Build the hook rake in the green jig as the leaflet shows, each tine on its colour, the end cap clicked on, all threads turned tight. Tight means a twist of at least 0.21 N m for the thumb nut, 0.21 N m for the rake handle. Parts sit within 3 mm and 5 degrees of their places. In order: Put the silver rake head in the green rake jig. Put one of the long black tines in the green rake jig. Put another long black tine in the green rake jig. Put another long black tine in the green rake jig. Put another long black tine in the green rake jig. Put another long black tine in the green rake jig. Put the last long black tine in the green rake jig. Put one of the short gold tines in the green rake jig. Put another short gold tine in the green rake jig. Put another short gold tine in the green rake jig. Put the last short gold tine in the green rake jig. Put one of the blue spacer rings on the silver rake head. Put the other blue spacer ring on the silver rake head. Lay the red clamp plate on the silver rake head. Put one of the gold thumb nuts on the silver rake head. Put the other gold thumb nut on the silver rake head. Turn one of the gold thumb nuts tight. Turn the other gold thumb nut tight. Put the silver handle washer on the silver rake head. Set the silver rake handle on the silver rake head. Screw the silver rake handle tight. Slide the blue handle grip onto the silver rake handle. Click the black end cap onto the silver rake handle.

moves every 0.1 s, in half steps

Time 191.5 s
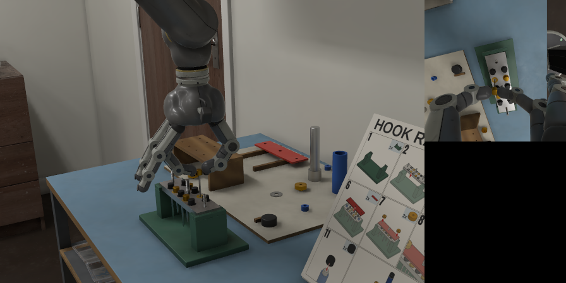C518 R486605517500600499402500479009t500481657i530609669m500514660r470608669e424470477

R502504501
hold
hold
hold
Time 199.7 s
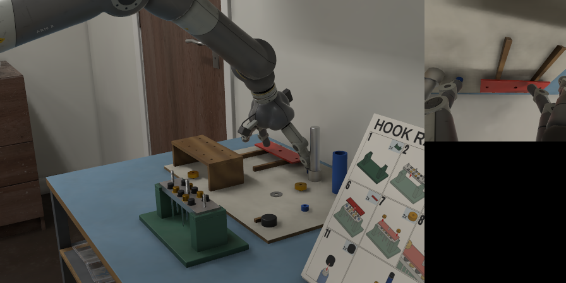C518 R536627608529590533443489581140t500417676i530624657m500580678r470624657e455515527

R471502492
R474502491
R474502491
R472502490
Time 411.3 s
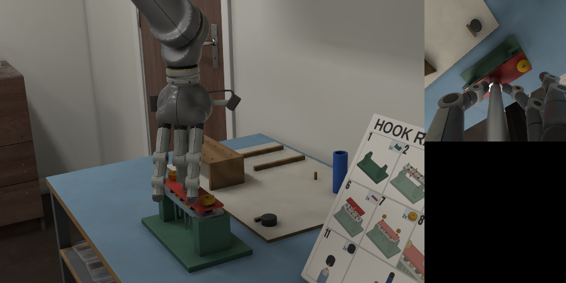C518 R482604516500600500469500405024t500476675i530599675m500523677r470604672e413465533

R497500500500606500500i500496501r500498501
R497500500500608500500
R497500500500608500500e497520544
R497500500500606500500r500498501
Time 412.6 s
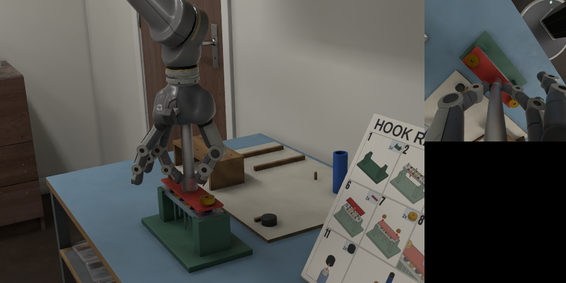C518 R482604516500600500404500529024t500476676i530595676m500523678r470599675e412476554

Rt500499500m500501500r500501500
Rt500498500m500502500r500501500
Rt500497500m500503500
Rt500496500m500504500
R498500499t500494500i500513493m500505500r500512493
Ri500520489r500514491
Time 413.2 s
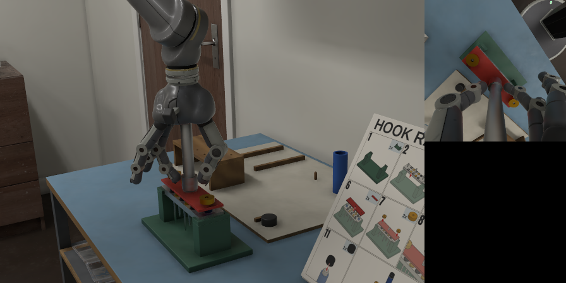C518 R481604516500600500404500529036t500470676i530600673m500529678r470606672e412476554

Rr500513492
Ri500517488r500509493
Ri500511492r500510492
Ri500509493r500509492
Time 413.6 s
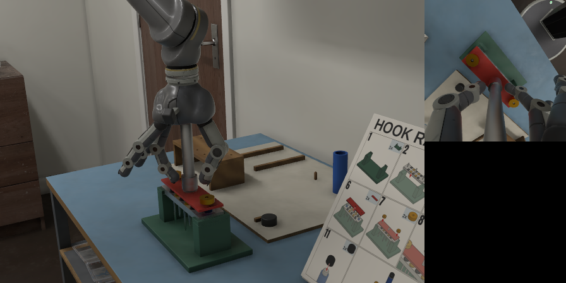C518 R481604516500600500404500529039t500468676i530621660m500530678r470619662e412476554

R500500500500496500500i500505496r500508494
R500500500500476500500i500503498
R500500500500452500500
R500500500500424500500
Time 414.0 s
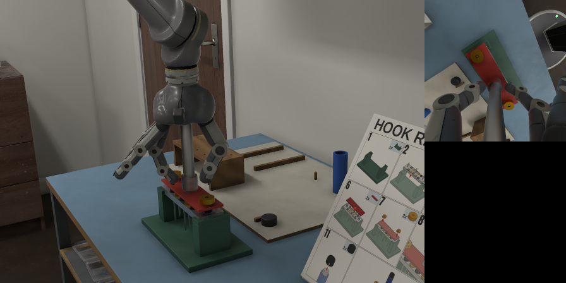C518 R481604516500600500400500502039t500468676i530625657m500530678r470624657e412474551

R500500500500400500500
R500500500500390500500
R500500500500390500500
R500500500500390500500
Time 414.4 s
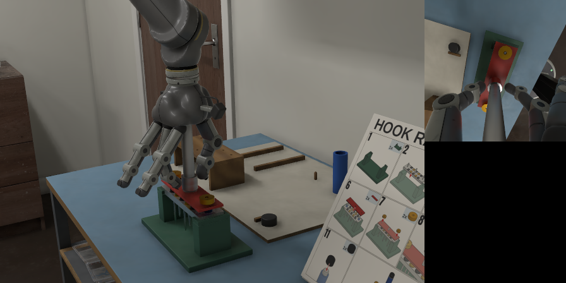C518 R481604516500600500424500435039t500468676i530625657m500530678r470624657e413468540

R500498500500390500500
R500498500500392500500
R500500500500392500500
R500500500502390501500
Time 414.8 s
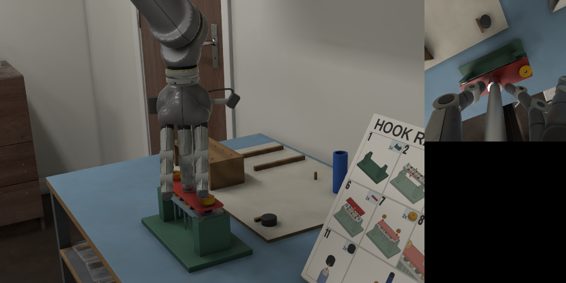C518 R481604516500600500510500401039t500468676i530625657m500530678r470624657e414464530

R500498500502390501500
R500500500500390500500
R500500500500392500500
R500500500500392500500
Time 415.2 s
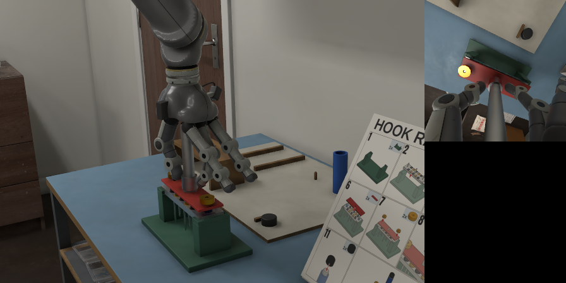C518 R481604516500600499575500434039t500468676i530625657m500530678r470624657e415462522

R500500500500390500500
R498500499500390500500
R500498500500392500500
R500500500502392501500
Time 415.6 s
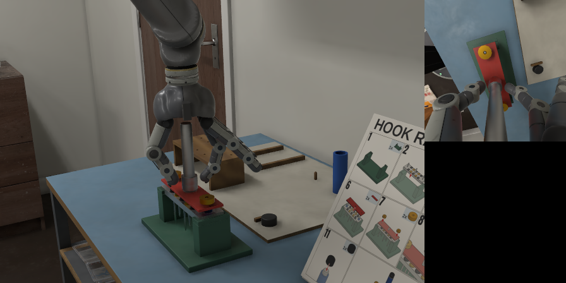C518 R481604516501600500597500524039t500468676i530625657m500530678r470624657e415461514

R500500500502392501500
R498500499500392500500
R498500499500394500500
R500500500500414500500
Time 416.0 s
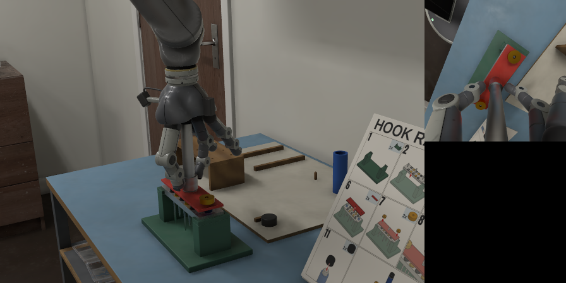C518 R481604516500600500549500587039t500468676i530625657m500530678r470624657e416461507

R501500498500440500500
R500500500500468500500
hold
hold
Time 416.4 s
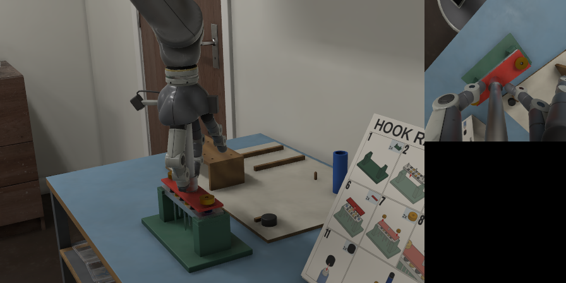C518 R481604516500600500530500595039t500468676i530625657m500530678r470624657e417461504

hold
Rt500505500m500495500
R499500502
R499500502500502500500t500505500
Rt500505500m500496500
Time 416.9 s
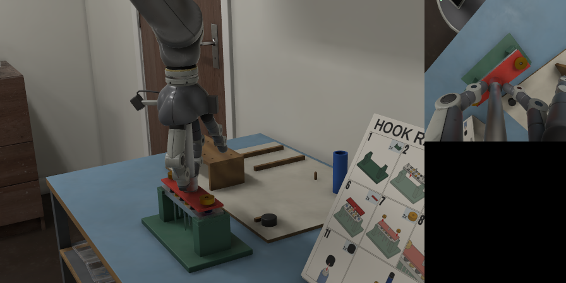C518 R481604516500600500531500595030t500472676i530625657m500526678r470624657e417461505

Rt500505500m500496500
R498500499500504500500t500505500m500496500
R500500500500526500500t500501500m500499500
R500500500500552500500t500503499i500499501m500494498r500499501
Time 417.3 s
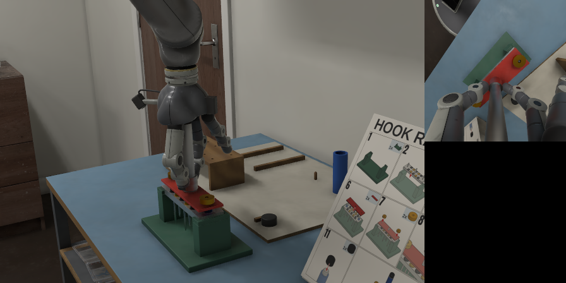C518 R481604516500600500539500592026t500475676i530625657m500524678r470624657e416461505

R500500500500578500500t500507497i500495504m500488496r500494505
R500500500500598500500t500509497i500491507m500485495r500493506
R500500500500606500500t500509497r500492506
R500498500500608500500t500509497i500492506m500485495r500492506
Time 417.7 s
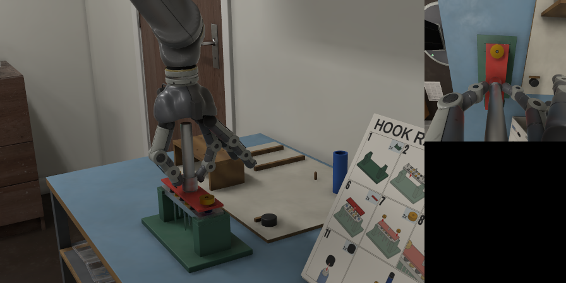C518 R481604516500600500594500535024t500475676i530616664m500523678r470617663e416461511

R498498499500608500500i500492506r500492506
R498500499500608500500i500492505r500492505
R498500499500608500500i500492505r500492505
R498498499500606500500i500492505r500492505
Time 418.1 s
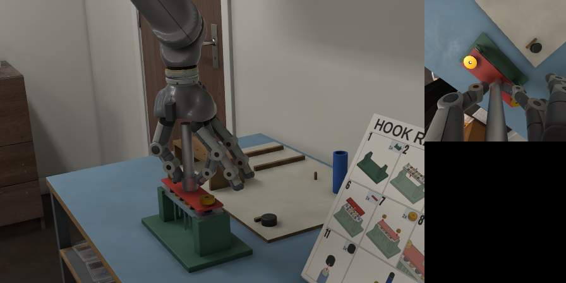C518 R481604516500600500593500463024t500476676i530608669m500523678r470608669e415461518

R498498499500606500500i500492505r500492505
R498498499500608500500i500492505r500492505
R498498499500608500500i500494503r500493504
R498500499500608500500
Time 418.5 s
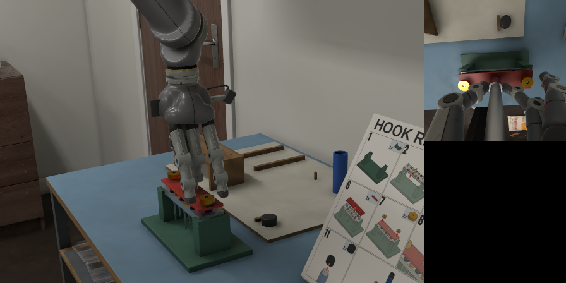C518 R481604516500600500525500403024t500476676i530598675m500523678r470599675e414463526

R498500499500606500500
R497498500500606500500i500498501
R497498500500608500500
R497500500500608500500
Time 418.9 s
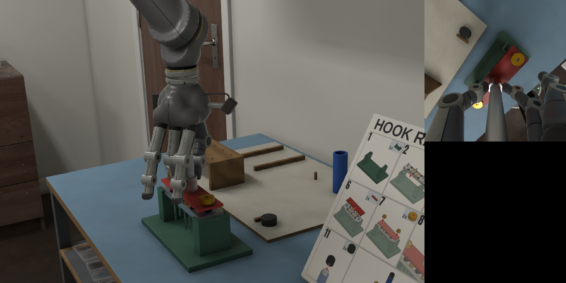C518 R481604516500600500446500416024t500475676i530596676m500523678r470597676e413466535

R497500500500606500500
R497500500500606500500e496520543
R497500500500606500500
R497498500502604501500
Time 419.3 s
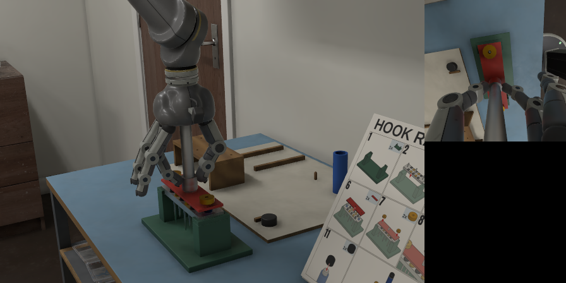C518 R481604516501600500404501473024t500475676i530596676m500522678r470597676e412470545

R497498500502592501500
R499500502499574502500
R499498502499552502500
R499498502500532500500
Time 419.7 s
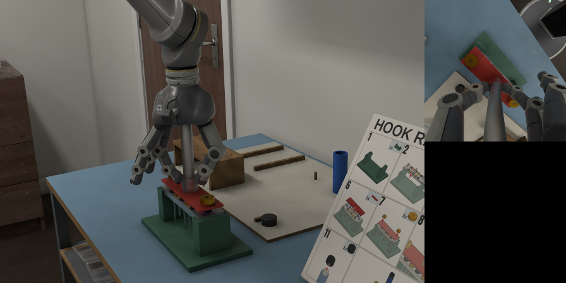C518 R481604516500600500406500534024t500475676i530596676m500522678r470597676e412476554

R498498499500514500500
hold
hold
Rt500505499m500493498
R499498502t500499500m500499500
